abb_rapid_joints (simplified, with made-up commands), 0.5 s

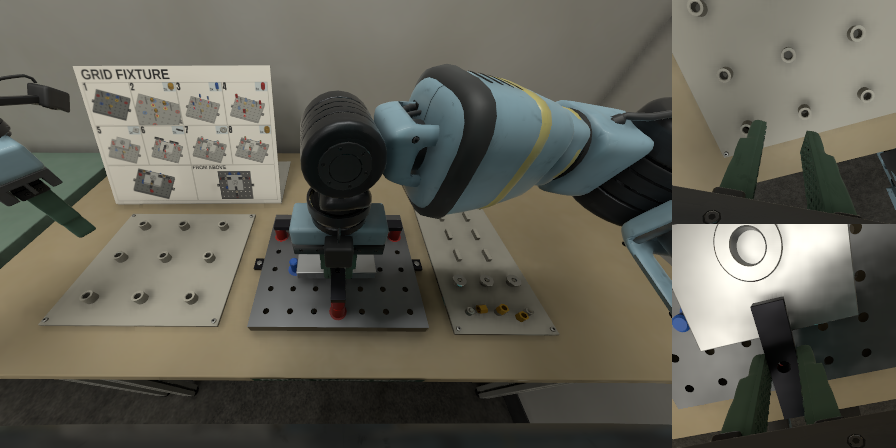R joints 128 15 -85 111 99 -94 97, 395 -4 81, -1 0 -100, -1 -100 0, 22. L joints 138 71 -83 115 105 -108 16, 425 365 159, 0 0 -100, -51 -86 0, 29. Torso joints 346. Base. Head 0 48. Camera 213 0 389, 67 0 -74, 0 -100 0
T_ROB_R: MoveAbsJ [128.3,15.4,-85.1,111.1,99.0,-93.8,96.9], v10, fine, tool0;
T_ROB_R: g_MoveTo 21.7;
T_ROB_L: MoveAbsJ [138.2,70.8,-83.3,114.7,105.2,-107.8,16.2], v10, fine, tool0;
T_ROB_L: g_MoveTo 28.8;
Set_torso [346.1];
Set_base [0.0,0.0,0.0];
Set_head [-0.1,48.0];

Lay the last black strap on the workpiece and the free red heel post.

T_ROB_R: MoveAbsJ [126.3,15.5,-86.7,111.8,96.5,-92.4,97.1], v50, fine, tool0;
T_ROB_R: g_MoveTo 10.7;
Set_base [0.0,-0.1,0.0];
Set_head [-0.3,48.0];
